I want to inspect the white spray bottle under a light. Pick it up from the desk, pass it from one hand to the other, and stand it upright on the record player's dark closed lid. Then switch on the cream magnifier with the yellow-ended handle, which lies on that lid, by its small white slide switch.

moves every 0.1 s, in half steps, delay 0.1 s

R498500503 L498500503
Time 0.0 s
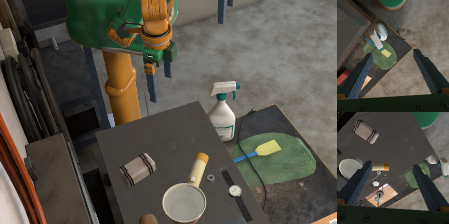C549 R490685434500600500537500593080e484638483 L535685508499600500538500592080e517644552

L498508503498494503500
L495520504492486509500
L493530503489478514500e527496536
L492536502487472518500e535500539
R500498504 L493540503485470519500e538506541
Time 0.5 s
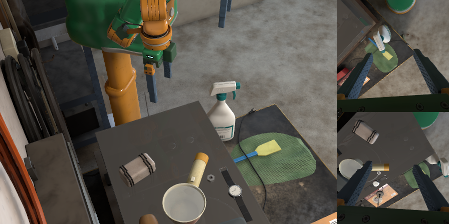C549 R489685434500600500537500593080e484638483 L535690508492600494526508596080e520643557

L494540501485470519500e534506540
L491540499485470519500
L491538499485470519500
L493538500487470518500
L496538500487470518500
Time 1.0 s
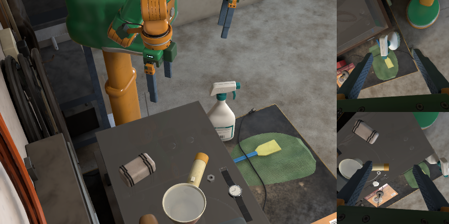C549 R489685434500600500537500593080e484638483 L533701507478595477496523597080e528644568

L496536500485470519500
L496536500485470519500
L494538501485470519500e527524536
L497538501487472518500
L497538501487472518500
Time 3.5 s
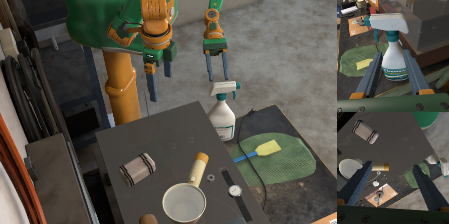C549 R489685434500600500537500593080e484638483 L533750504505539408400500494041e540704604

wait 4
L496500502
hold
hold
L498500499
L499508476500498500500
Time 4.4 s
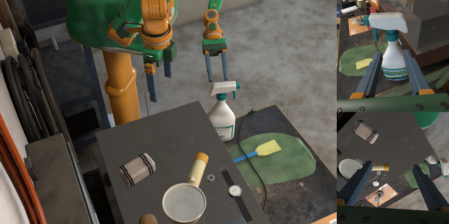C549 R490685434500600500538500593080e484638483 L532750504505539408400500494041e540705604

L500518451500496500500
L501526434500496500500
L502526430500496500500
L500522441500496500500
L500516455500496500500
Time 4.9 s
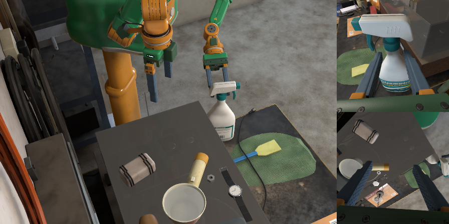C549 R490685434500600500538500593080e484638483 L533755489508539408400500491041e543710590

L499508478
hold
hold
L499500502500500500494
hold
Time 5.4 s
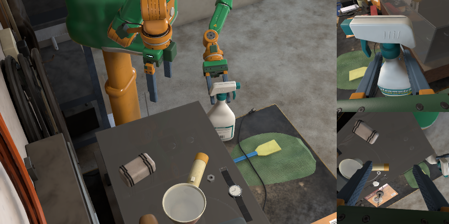C549 R489685434500600500538500593080e484638483 L533757484509539409400500490041e543713584

L499500502500500500494
hold
L496500502500500500494
hold
hold
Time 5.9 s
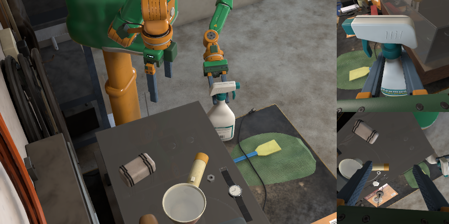C549 R490685434500600500537500593080e484638483 L533757484509539409401500490030e543713583

hold
R521494508498494492482 L499478502
R544486516498488485500 L498452499
R560480521497484479500 L505424489497498498500
R569478525497482475500 L509408478
R573476527497480472500 L514406464
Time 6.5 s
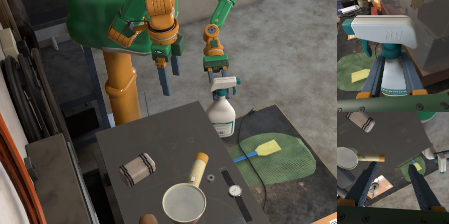C549 R498682436509600499530498595062e484638485 L534749483509541409401499489030e546706582

R573476527497480472500 L517410451497498498500
R574476525497480472500 L518412445
R576476526497480472500e494498506 L518412445497496498500
R576474526497478472500 L520412446
R574474528497478472500 L520414449495498497500
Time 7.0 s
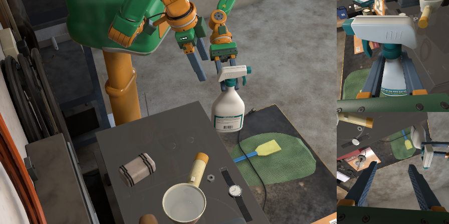C549 R519676443533594500511496599062e484637489 L538726470511541409401499488030e549685569

R572474529497480472500 L521412447495498497500
R567474528495482473500e515506502 L521414447497496498500
R556478524496484476500 L520416449497496498500
R540484518497488482500 L518420452
R520490513 L516430460495498497500
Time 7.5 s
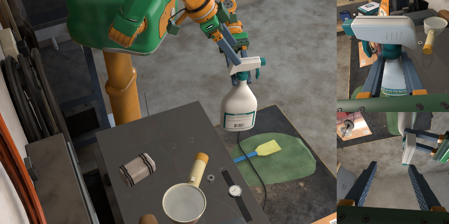C549 R537670449553585504493499600062e485638490 L544705454512541410401499486030e541664557

L513444473
L507466488
hold
hold
L502496508498498499500
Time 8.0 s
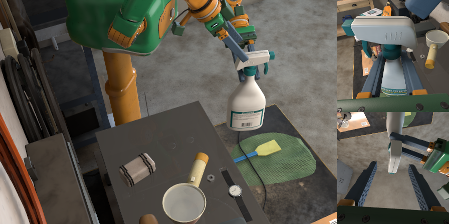C549 R540669449556582505490500600062e485638490 L546694446513540409401500486029e530655550

hold
hold
hold
L494496506497500501500
R496498507
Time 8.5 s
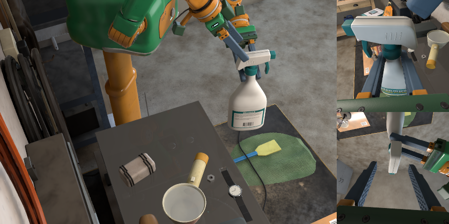C549 R540669450556582506490500600062e485638490 L547694447514539409401500485029e530655550

R495498508
R495498508
L498496506
L497496505498500499500
hold
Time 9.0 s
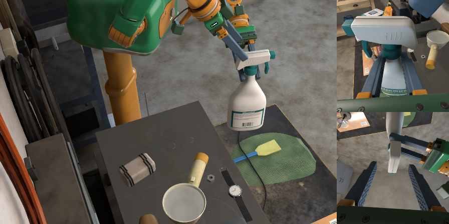C549 R540669450556582505490500600062e485638490 L547694447514539409401500485029e531655550

R498502506
R507514507
R520530510500502500500
R526540512500504500500
R527542513500504500492
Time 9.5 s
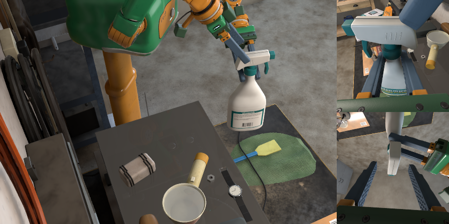C549 R542672450556582505491500600062e487639491 L546694447514539409401500485029e531656550

R524536511500504500500
R518528509498502499492
R507514507498502499500
hold
hold
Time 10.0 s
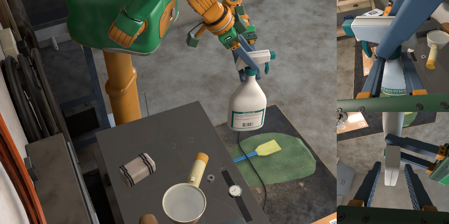C549 R549681452556582504494500600046e491641495 L547694447514539409401500485029e531656550

R495498504500500500492
hold
R497498505500500500492 L498496506
hold
R497498505500500500492
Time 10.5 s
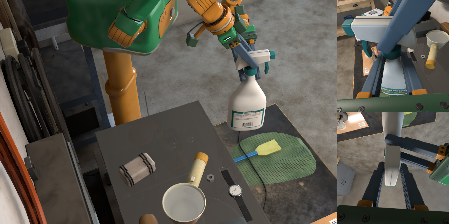C549 R549681452556583504494499600030e491641495 L547694447514539409401500485029e531656550

hold
R497500508500500500492
R497498508
R497498508501498498492
hold
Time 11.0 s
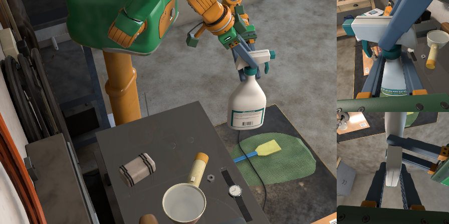C549 R549681452556583503494501600024e491641495 L547694447514539409401500485029e531655551

hold
hold
R496498510 L496496507498500499500
hold
hold
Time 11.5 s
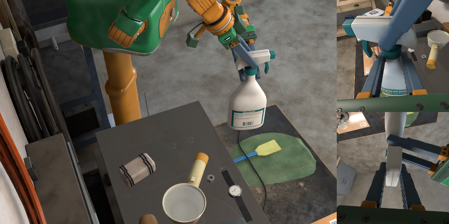C549 R549681452557582503494500600024e491641495 L547694447515539409401501484029e531655551

hold
L496500502500500500511
hold
hold
hold
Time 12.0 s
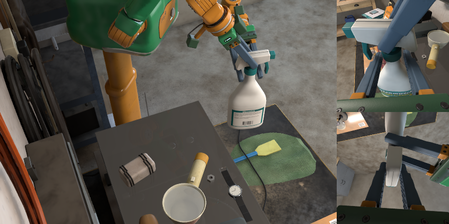C549 R549682452556582504493499600024e491641495 L547694447515539409401501484040e530655550

hold
hold
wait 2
L496500510
R497494505500500500500 L496500510499502502500
hold
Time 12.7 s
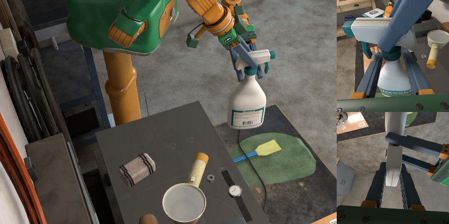C549 R549682452556582504493500600024e491641495 L547694447515539409401500484040e531655551

hold
hold
L492486535
L486474567
L483466584
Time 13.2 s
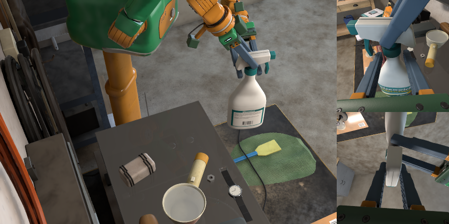C549 R549682451556583504493499600024e491641494 L546692451514539409401500485040e532655554

R492494509 L484466585500500500534
R472488503498498499500 L486472571
R446482499498492499500 L486482552
R419476496500488500500 L489490529
R401472496501486498500
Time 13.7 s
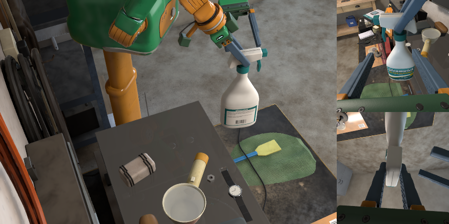C549 R542680452556583506489500599024e489640495 L543685469514539409401500485074e533647572

R389476496499486497500
R387484499498488499500e461484494
R391496504500488500500 L498500506
R400508508500488500500e475492491
R432526507e500500493
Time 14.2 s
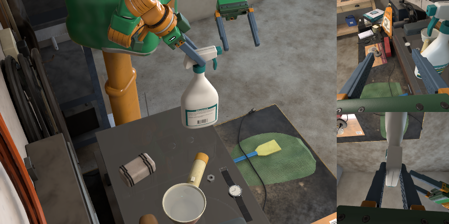C549 R513676450555582513478500598024e477634494 L543685469514539409401500485074e532647573

R465538506e518506495
R490534505501498503500
R495524504
R495514504
R494508506
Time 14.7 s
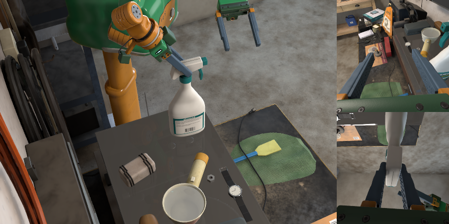C549 R506686450555583514475500597024e479635493 L544685469514539409401500485074e532647573

hold
hold
hold
hold
hold
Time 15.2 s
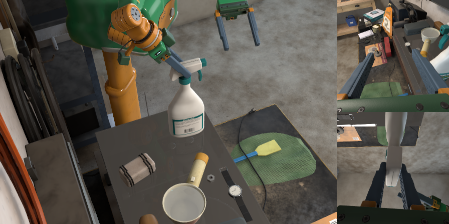C549 R506686450555583514475500597024e479635493 L543685469514539409401500485074e532647573

hold
hold
L498498503
L501498503
hold
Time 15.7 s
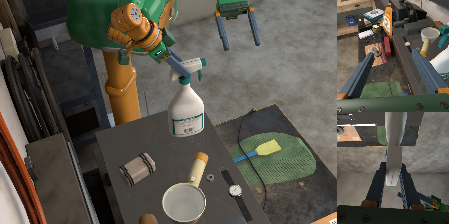C549 R506686450555583514475500597024e479635493 L543685469514539409401500485074e532647573

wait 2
R497496505
hold
R498496503
hold
R498498503500500500536
hold
